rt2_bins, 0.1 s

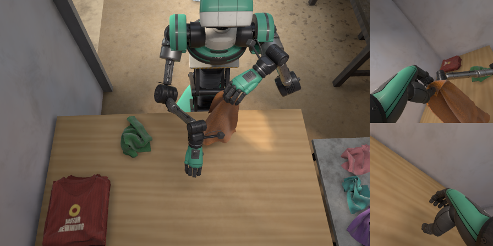R 663 -129 1001, 2 0 -100, 100 -9 2, 57, tips 15 11 124, 21 83 126, 4 83 125, -13 83 122, -27 86 110. L 473 -11 1292, 21 -31 -93, -51 77 -37, 0, tips 15 -46 121, 21 -61 126, 4 -59 126, -13 -53 122, -27 -55 109. Base. Camera 963 -194 2176, -40 1 -92, 2 100 0

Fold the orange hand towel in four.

0 128 128 128 128 128 128 102 128 128 128 128 128 128 128 128 128 128 128 128 128 128 128 128 128 128 128 128 128 255 128 128 128 128 128 128 128 128 128 128 128 128 128 128 128 128 128 128
